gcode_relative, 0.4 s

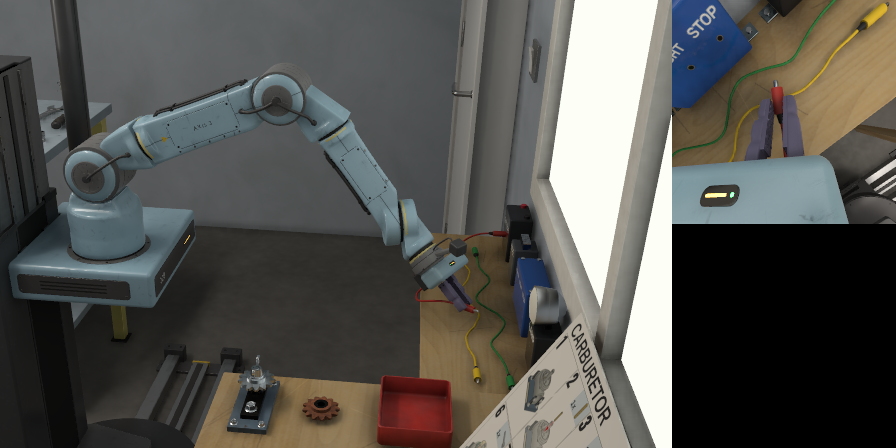R 780 -110 54, 65 -39 -65, -52 -86 0, 12. Base. Camera 663 -1410 799, -8 91 -42, 99 10 2

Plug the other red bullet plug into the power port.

G91 G1 X27.6 Y44.8 Z2.5 A-0.2 B0.2 C16.4 S0.0
